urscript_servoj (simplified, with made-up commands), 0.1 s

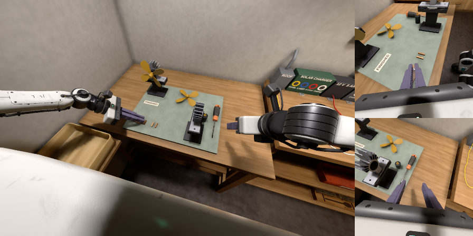R joints 83 50 -94 132 -130 76 73, 455 -138 148, 52 13 -84, 24 -97 0, 56. L joints 81 76 -116 98 -40 31 -82, 457 293 39, 33 -63 -71, -89 -46 0, 8. Torso joints 390. Base. Head 15 53. Camera 141 19 551, 58 16 -80, 26 -97 0
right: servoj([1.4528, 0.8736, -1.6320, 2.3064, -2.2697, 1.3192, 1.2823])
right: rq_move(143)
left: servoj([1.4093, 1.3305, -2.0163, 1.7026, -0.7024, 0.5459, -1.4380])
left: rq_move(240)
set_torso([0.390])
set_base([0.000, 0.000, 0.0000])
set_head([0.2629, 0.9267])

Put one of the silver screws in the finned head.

left: servoj([1.4280, 1.3409, -2.0185, 1.7158, -0.7224, 0.5546, -1.4128])
left: rq_move(255)
set_base([0.000, 0.000, 0.0002])
